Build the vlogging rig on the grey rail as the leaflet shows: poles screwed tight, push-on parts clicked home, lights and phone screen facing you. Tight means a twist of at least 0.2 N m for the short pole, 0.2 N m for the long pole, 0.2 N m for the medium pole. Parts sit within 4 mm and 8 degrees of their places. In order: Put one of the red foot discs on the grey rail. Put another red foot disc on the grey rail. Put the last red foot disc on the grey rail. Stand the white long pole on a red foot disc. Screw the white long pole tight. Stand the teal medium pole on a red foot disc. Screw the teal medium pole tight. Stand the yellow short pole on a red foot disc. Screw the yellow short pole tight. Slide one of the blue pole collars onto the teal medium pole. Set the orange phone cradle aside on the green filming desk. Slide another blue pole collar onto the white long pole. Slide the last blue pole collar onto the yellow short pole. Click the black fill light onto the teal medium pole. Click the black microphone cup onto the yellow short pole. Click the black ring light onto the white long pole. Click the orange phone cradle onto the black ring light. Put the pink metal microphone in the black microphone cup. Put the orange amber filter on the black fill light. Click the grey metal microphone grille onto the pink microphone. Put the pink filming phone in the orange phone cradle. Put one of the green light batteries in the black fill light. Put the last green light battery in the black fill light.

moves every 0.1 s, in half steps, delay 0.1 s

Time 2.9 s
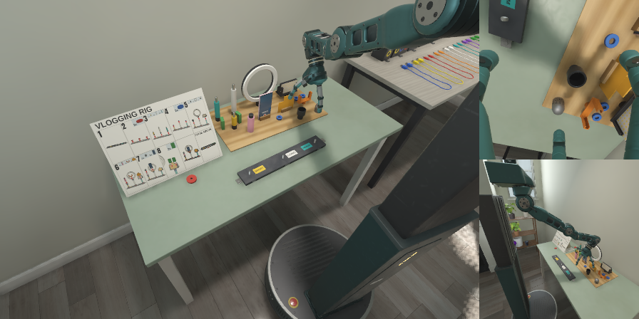C549 R577672486500600500465500594148t500416653i573542653m427542653e582590442

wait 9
R498502503502500501500
R488510516513504501500t500506500i495497500m505497500
R475514532525512501500t500512500i490494500m510494500
R453500542531522502500t500511500i490494500m510494500
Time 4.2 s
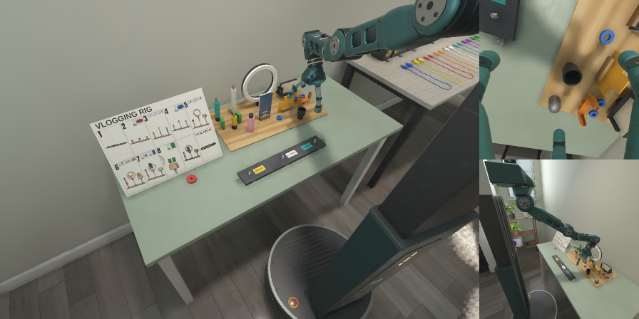C549 R575673488500600507468494594144t500419653i570540653m430540653e582591441

R433480544532534500500t500509500i491495500m509495500
R417468524526544499500t500506500i491495500m509495500
R407466502523548500500t500505500i491495500m509495500
R403480472520546502500t500505500i491495500m509495500
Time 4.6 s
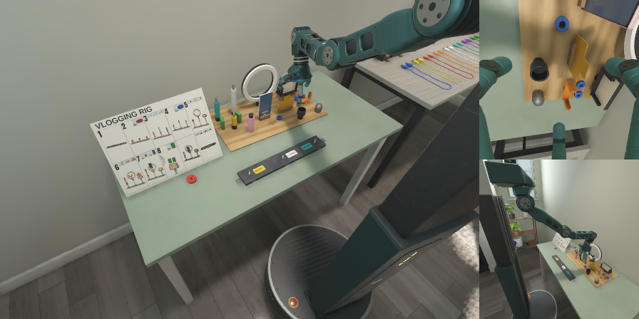C549 R559668496505596528494473596117t500432653i557533653m443533653e576595436

R404494449514542504500t500507500i491495500m509495500
R411504435511538504500t500508500i491495500m509495500
R416506429510536506500t500508500i490494500m510494500
R425506422507534508500t500508499i490494499m510494499
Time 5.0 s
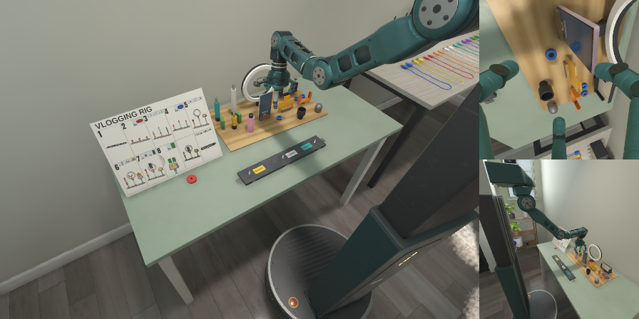C549 R539667485513593535524463590095t500440653i547527653m453527653e568604424

R430502418501532510500t500508500i490494495m510494495
R434496414500532512500t500508500i490494490m510494490
R438490411496532514500t500509500i490494486m510494486
R442486409494530515500t500512493i496498493m504498493
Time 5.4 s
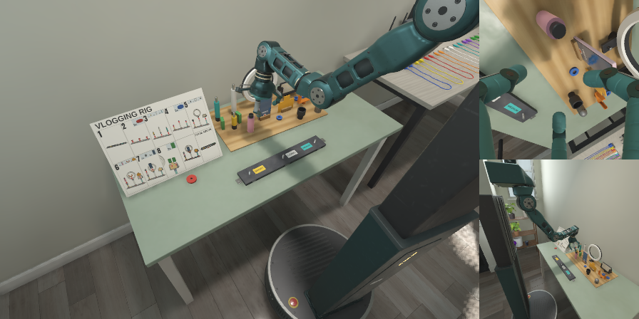C549 R522667463514594532551465578064t500451653i531518643m469518643e565613408

R446480409492528514500t500512490i497498494m503498494
R450476407491528516500t500511487
R455474405488526516500t500509495i495497497m505497497
R461470404484524516500t500513498i484491490m516491490
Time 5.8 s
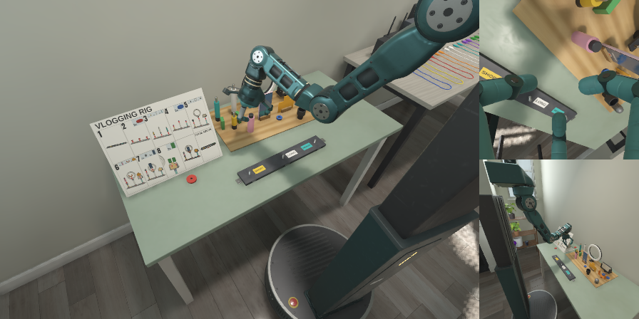C549 R511662445510596525568475569050t500465641i528516638m472516638e565616401

R464466406484524516500t500498502i501500499m500500499
R468464408482522515500t500498496
R472464412482520515500t500495496i509505504m491505504
R478470430484514512500
